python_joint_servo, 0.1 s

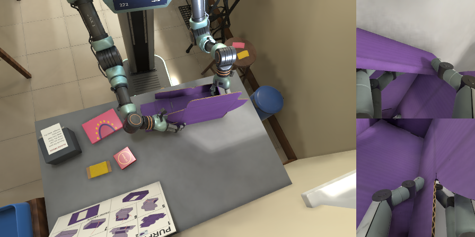R joints 35 -9 56 57 -83 -20, 608 55 37, 7 90 -42, 91 12 40, 0, tips 0 6 138, 12 25 147, -12 15 147. L joints 14 9 113 8 -101 -154, 551 280 57, 45 2 -89, 82 38 43, 46, tips 0 34 145, 12 -39 146, -12 -19 143. Torso joints 627. Base. Camera 850 -123 895, -28 19 -94, 29 95 11
right.servo_j([0.616, -0.157, 0.982, 0.995, -1.440, -0.353])
right.gripper.move(0.000)
right.move_thumb(0.000, 0.006, 0.138)
right.move_index(0.012, 0.025, 0.147)
right.move_middle(-0.012, 0.015, 0.147)
left.servo_j([0.251, 0.165, 1.981, 0.139, -1.756, -2.689])
left.gripper.move(0.046)
left.move_thumb(0.000, 0.034, 0.145)
left.move_index(0.012, -0.039, 0.146)
left.move_middle(-0.012, -0.019, 0.143)
torso.move(0.627)
base.move(0.000, 0.000, 0.000)

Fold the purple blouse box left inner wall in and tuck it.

right.servo_j([0.625, -0.156, 0.929, 0.985, -1.441, -0.368])
right.move_thumb(0.000, 0.020, 0.128)
right.move_index(0.012, -0.002, 0.137)
right.move_middle(-0.012, -0.011, 0.135)
left.servo_j([0.244, 0.175, 1.980, 0.155, -1.724, -2.734])
left.gripper.move(0.029)
left.move_thumb(0.000, 0.026, 0.143)
left.move_index(0.012, -0.028, 0.145)
left.move_middle(-0.012, -0.028, 0.145)
torso.move(0.626)
